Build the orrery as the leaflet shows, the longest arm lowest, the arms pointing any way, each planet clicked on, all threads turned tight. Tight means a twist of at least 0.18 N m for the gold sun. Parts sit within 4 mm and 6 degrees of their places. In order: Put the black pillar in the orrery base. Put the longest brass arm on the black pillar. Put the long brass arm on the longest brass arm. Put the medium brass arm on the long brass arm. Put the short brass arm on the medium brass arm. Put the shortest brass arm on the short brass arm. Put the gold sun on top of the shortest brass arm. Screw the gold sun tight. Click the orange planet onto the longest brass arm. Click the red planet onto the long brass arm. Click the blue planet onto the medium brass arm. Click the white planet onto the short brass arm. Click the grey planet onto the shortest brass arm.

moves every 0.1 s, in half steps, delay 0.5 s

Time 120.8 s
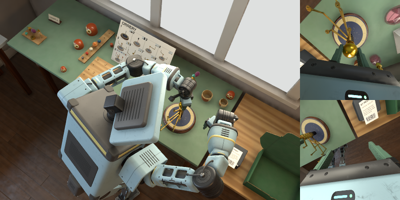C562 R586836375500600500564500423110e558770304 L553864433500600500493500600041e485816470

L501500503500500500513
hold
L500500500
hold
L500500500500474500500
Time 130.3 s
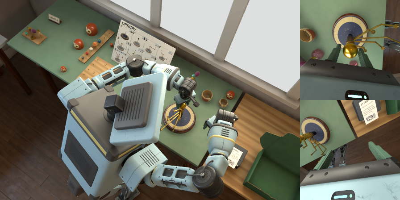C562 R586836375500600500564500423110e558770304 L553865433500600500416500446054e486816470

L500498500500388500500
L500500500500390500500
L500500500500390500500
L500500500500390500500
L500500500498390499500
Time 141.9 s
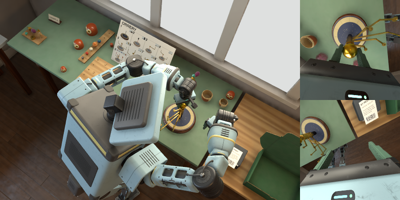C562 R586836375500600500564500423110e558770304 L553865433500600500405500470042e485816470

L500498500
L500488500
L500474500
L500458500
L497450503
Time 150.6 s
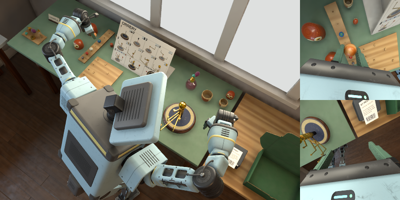C562 R586836375500600500564500423110e558770304 L412870568521597509536501407036e368821494

L560492409500520500500
L560496407498520499500
L560498407498520499500
L560496407498522499500
L560496407498522499500
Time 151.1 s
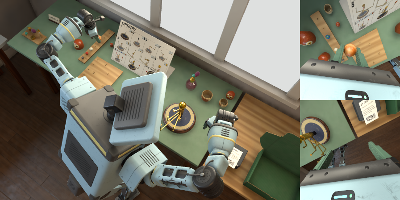C562 R586836375500600500564500423110e558770304 L424859550522597506522501403036e362818490

L560496407498520499500
L560496407498520499500
L560496407500522500500
L560496407500522500500
L560496407498520499500e553514537
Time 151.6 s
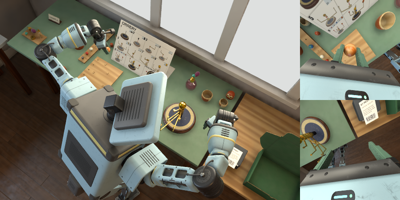C562 R586836375500600500564500423110e558770304 L441857525523597502503501400036e361816488

L560496407498520499500e563508537
L560496407500520500500e573504538
L560496407500522500500
L560496409500522500500
L560496409498520499500
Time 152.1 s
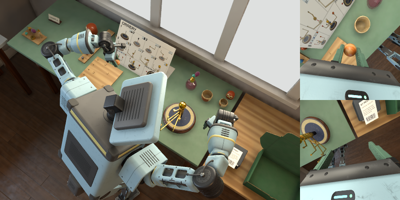C562 R586836375500600500564500423110e558770304 L457856500522597497484501401036e368819494

L560496407498520499500
L558496406500520500500
L558496406500522500500e626498508
L560496409500522500500e626492497
L560494409498520499500e629492484
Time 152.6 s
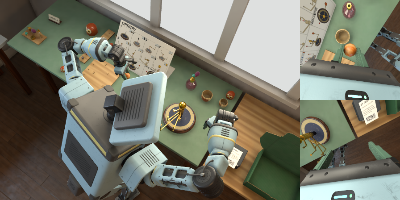C562 R586836375500600500564500423110e558770304 L472855477521597494467501406036e389821504

L560494407498520499500e625492476
L558496406500520500500
L558496406500520500500
L560498409498520499500
L560502409498520499500
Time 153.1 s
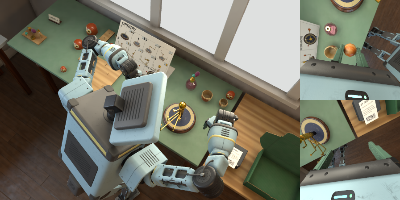C562 R586836375500600500564500423110e558770304 L490854450519598489448501415036e423822508

L557506410500520500500
L552514419501518498500
L543522432499516497500
L528526457498510499500
L514524479
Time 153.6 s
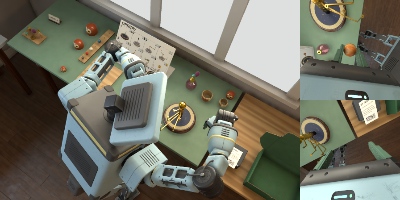C562 R586836375500600500564500423110e558770304 L504853427517598486434500425036e456820498

L504514495500502500500
hold
hold
L508502496
L516504491
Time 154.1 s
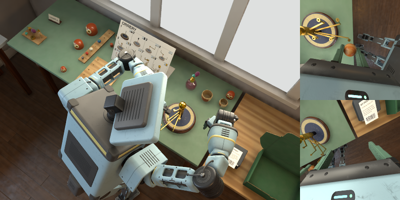C562 R586836375500600500564500423110e558770304 L517858407514598483424500436036e474821484

L521504488
L519506490
L511508493499500497500
L503510497
L500510500
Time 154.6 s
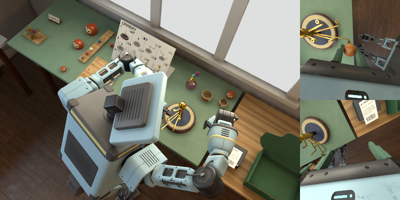C562 R586836375500600500564500423110e558770304 L518860406514598483423500436036e475822483

L500510500
L502510501
L502508501
hold
hold
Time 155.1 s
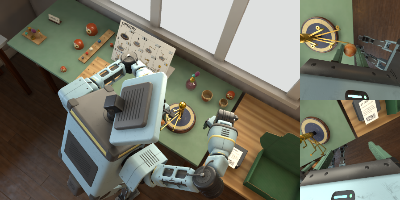C562 R586836375500600500564500423110e558770304 L521862404515597483423500436036e477824480

L502514501
L502520501
L503526499
L504530499
L504532499
hold
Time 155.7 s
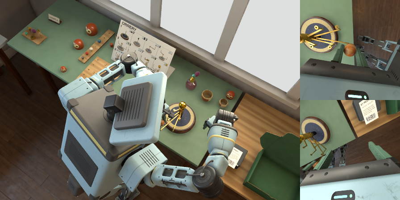C562 R586836375500600500564500423110e558770304 L521863404515597482423500436036e477824480

hold
hold
L502518501
L502512501
L502506501
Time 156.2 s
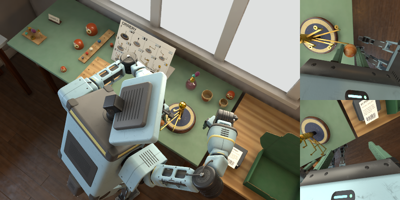C562 R585836375500600500564500423110e558770304 L521864404516597482423501436036e477825481

L499500502
L499498502
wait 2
L499498502501500503512
hold
L500500500500500500500
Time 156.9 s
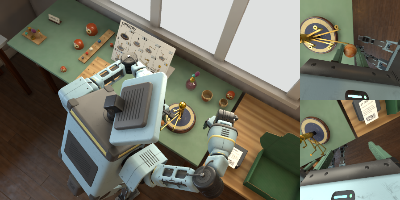C562 R586836375500600500564500423110e558770304 L521864404515597482423501436036e477825480

hold
L500498500
L500486500
L500474500
L500460500
L494452504
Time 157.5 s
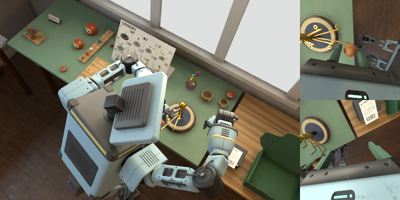C562 R586836375500600500564500423110e558770304 L521864404515597483423500436048e477825480

L481456523500502500500e483472517
L464466542500504500500e463480538
L446476564500506500500e442494556
L434488581500508500500e422506566
L429496587499510502500e409512568
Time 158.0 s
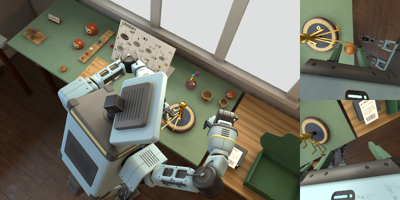C562 R586836375500600500564500423110e558770304 L521859404515597483423500436048e478822480

L427500587499510502488
L427506587500508500500
L427506587502508501500
L427506587501510503500
L428506585499510502500
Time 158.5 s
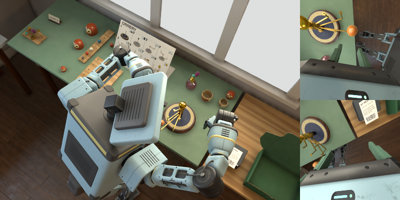C562 R586836375500600500564500423110e558770304 L510850417514597482420501440048e466818491

L429508587500510500500
L429506587502508501500
L429506587502508501500e367496498
L430506586499510502500e369492488
L430506586499510502500e374490477
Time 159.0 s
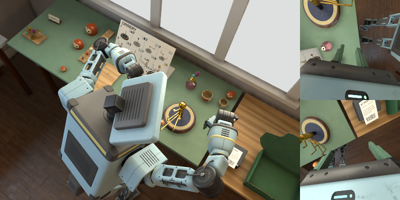C562 R586836375500600500564500423110e558770304 L491851441513597481415501447036e436823506

L429504587502508501500
L427506587502508501500
L427506587500510500500
L429506587500510500500
L430506586502510501500
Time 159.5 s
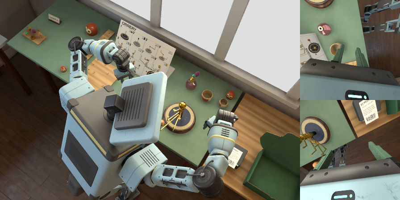C562 R586836375500600500564500423110e558770304 L471853464511597480411500454036e400824507

L430506586502510501500
L429504587502508501500
L429506587502508501500
L429506587502510501500
L429506587500510500500e487498489
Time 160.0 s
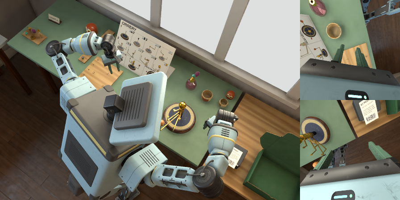C562 R586836375500600500564500423110e558770304 L452854487509597479408500462036e372820496

L429506587500510500500
L429506587502510501500
L430506586502510501500
L435512583502508501500
L438520580502508501500
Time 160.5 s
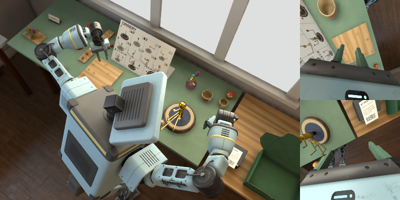C562 R586836375500600500564500423110e558770304 L432856511507597479405501469036e360815488

L443534573501508503500
L450544565502508501500
L459558556502506501500
L466568549502504501500
L473584539502504501500
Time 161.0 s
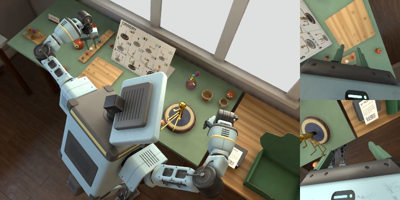C562 R586836375500600500564500423110e558770304 L413857534506597478403501477036e360816488

L479596531502504501500
L486598521
L493592513
L498568506
L499542502500500500500
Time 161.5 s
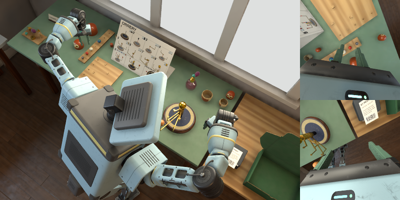C562 R586836375500600500564500423110e558770304 L399870550505597478401501483036e365819492

L499518502
hold
hold
hold
L502508501
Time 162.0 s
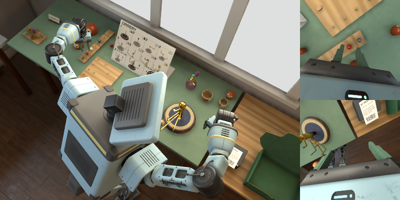C562 R586836375500600500564500423110e558770304 L395894555504597478401500485036e370824495

L502518501
L500526500
L500530500
L500528500
L500520500
L500510500
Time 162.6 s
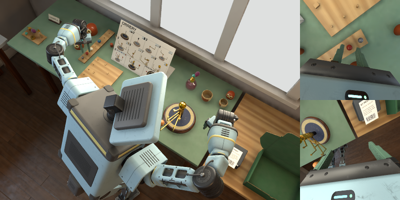C562 R586836375500600500564500423110e558770304 L395897555504597478401500485036e371825495

hold
hold
L500500500500500500464
hold
hold
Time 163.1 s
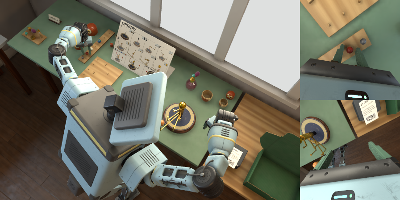C562 R586836375500600500564500423110e558770304 L395903555504597478401500485036e372828496

hold
hold
L500492500
L500482500
L500468500
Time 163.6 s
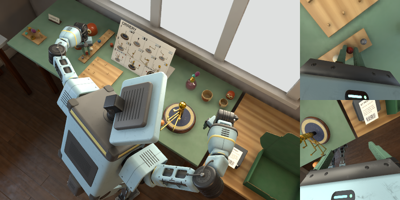C562 R586836375500600500564500423110e558770304 L395904555504597478401500485019e372828496

L500462500
L500462500
L500470500
L500484500
hold
L500500500
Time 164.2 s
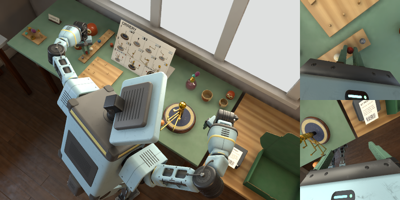C562 R586836375500600500564500423110e558770304 L395900555504597478401500485018e372827496

hold
L500498500
L501488498
L505474493
L517456476502498501500
L532446458502496501500
L547446438502492501500
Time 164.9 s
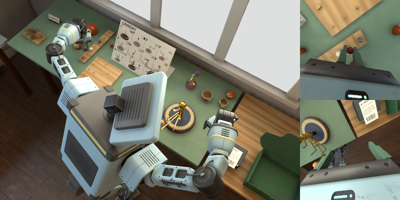C562 R586836375500600500564500423110e558770304 L395894555504597478401500485018e370825495

L556454426502490501500e463476472
L560464419502490501500e469482474
L564472414500490500500e478484479
L566476415500490500500e483486483
L566482415502490501500e491494490
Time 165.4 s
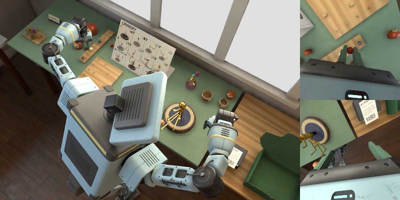C562 R586836375500600500564500423110e558770304 L399886550504598479401500483018e366820492

L570482416503490499500e494496494
L570482416503490499500e503504503
L570482416500490500500
L571482419500490500500
L573484419500492500500
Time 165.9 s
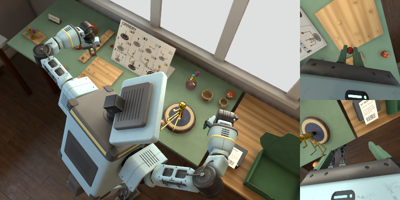C562 R586836375500600500564500423110e558770304 L415876529504598482403499475018e358815486

L574482422500492500500
L574484422500490500500
L576484423500490500500
L577484425500492500500
L577484425500492500500
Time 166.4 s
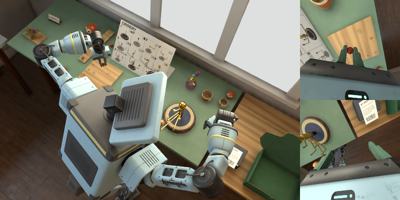C562 R586836375500600500564500423110e558770304 L434871507505599485406500466018e359816487

L579484426500492500500
L580482428500492500500e613524540
L578482428498492499500e621516530
L579482426498492499500e624512520
L579482426498492499500e628508511
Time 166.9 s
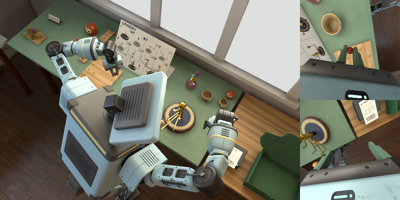C562 R586836375500600500564500423110e558770304 L454867486506599487409500459018e375823498

L579482426498492499500e627502500
L577482425498492499500
L577480425499492497500
L575480425499492497500
L575480425497494497500
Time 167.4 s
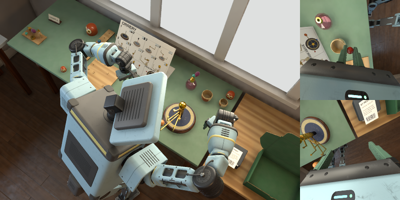C562 R586836375500600500564500423110e558770304 L476862466507599487412500452018e406829507

L576478423497494497500
L576478423496494499500
L574478422496494499500
L574480422497494497500
L576484423498494495500
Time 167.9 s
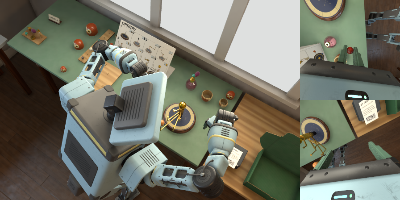C562 R586836375500600500564500423110e558770304 L497857446509599487416500446018e440828504

L574494422497494497500
L569506429497494497500
L560520436497494497500
L546538453497496497500
L533548467
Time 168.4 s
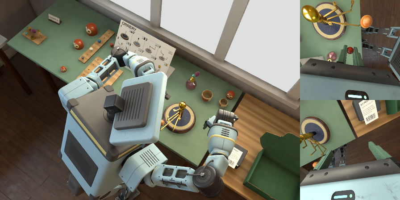C562 R586836375500600500564500423110e558770304 L517851425511598485419500441018e467824490

L519546483
L508534494500498500500
L503518499
L500506500
hold
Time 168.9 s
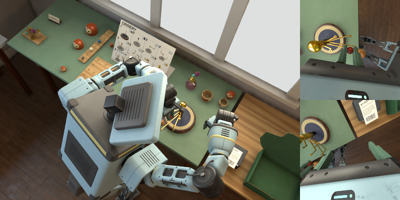C562 R586836375500600500564500423110e558770304 L535855407513598483422500437018e482823475

hold
L505502493
L509502486
L512504483
L512504485501500498500
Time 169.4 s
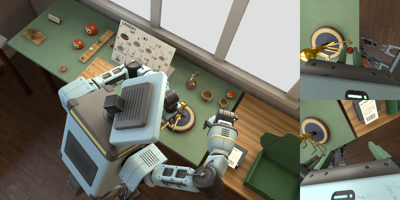C562 R586836375500600500564500423110e558770304 L537862405514598483423500436018e483827473

L508508490
L503510497
L500510500
L499510502
L500510500
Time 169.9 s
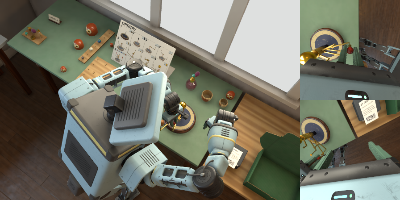C562 R586836375500600500564500423110e558770304 L539863402514598483423500436018e484827471

L500508500
hold
hold
L500512500
L501520498
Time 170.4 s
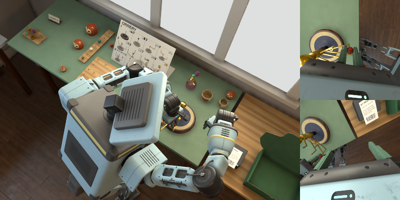C562 R586836375500600500564500423110e558770304 L540865402515597483423500436018e485828470

L501526498
L501530496499500502500
L501532498
hold
L501528498
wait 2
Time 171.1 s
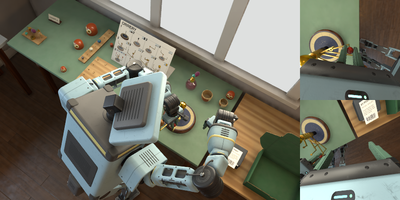C562 R585836375500600500564500423110e558770304 L540866402516597483423501436018e485829470

L501520498
L498512499
L498506499
L498500499
L498498499
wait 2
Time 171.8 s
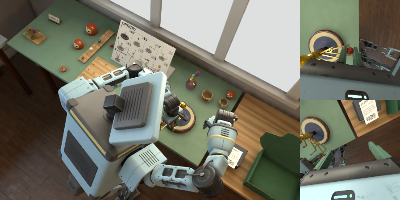C562 R585836375500600500564500423110e558770304 L540866401516597482423501436018e485830470

L498498499500500500512
hold
hold
hold
L500498500
L500488500
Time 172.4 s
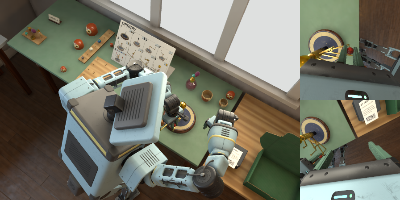C562 R586836375500600500564500423110e558770304 L540866402515597483423500436018e485829470

L499474502
L496464505
L492460512500498500500
L477464534500492500500
L461472558498486499500
L447482579496480499500
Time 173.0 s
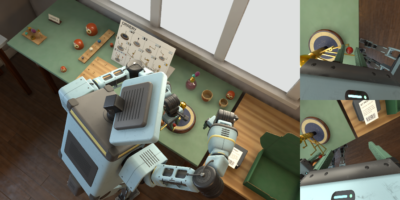C562 R586836375500600500564500423110e558770304 L540865401515597483423500436030e485829470

L439490591496478499500
L437496595498478499500
L438500593499476497511
L438504593499476497500
L437504595499478497500
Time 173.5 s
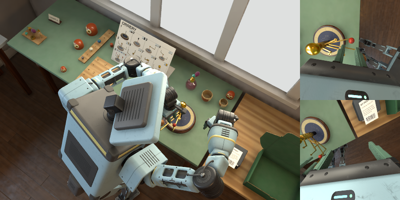C562 R586836375500600500564500423110e558770304 L535856408516597483427501432030e481824476

L437506595498478499500e390504555
L437504595496476499500
L438504593499476497500
L438504593499478497500
L437504595499478497500
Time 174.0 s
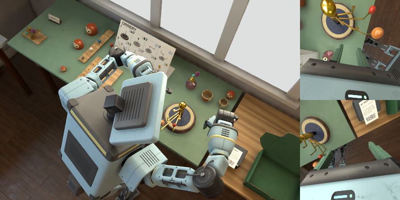C562 R586836375500600500564500423110e558770304 L518854433523596485443501418041e458827496

L437506595499478497500
L437506595499476497500
L437504595499476497500
L437504595501476498500
L437504595501478496500
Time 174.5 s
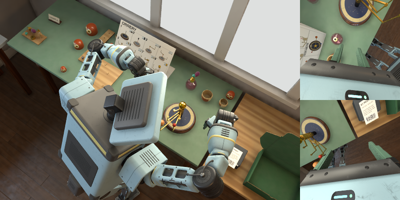C562 R586836375500600500564500423110e558770304 L503855456528595488460500408041e426829507

L437504595499478496500
L439504595499476496500
L437504595501476498500
L437504595501476498500
L437504596501476496500
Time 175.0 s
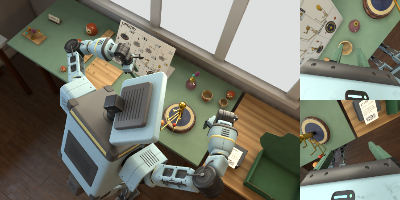C562 R586836375500600500564500423110e558770304 L484857484533594494483500401041e394827505

L437504596501478496500
L437504596501478496500
L437504595501476496500
L437504595501476496500
L437504596501476496500
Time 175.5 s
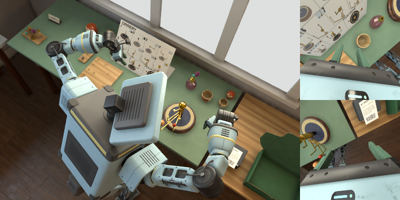C562 R586836375500600500564500423110e558770304 L466858510536593502505500400041e372821496

L437504596501476496500
L437504596501478498500
L437508595503478499500
L438514593503476497500
L441524590503478497500
